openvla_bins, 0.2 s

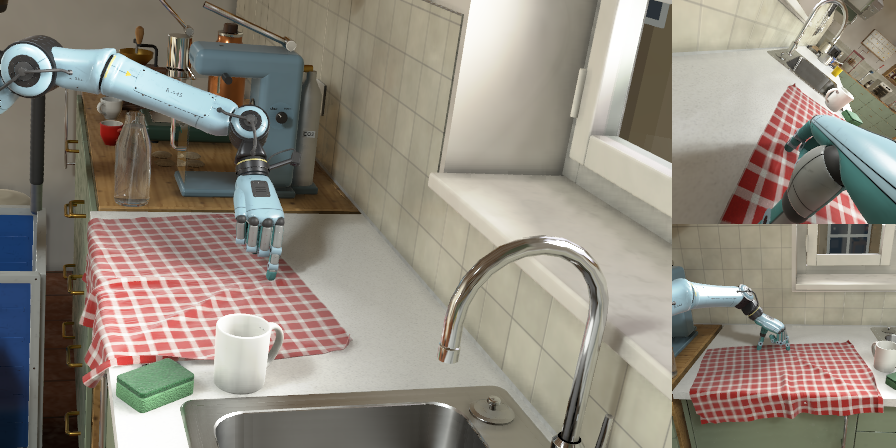R -139 70 1810, -11 94 33, 32 35 -88, 77, tips 18 -13 147, 17 112 150, 8 52 88, -12 48 79, -25 47 71. Camera 711, 11 -93 -34

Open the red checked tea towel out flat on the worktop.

141 128 132 128 131 130 169 128 128 128 128 128 128 128 128 128 128 128 128 128 128 128
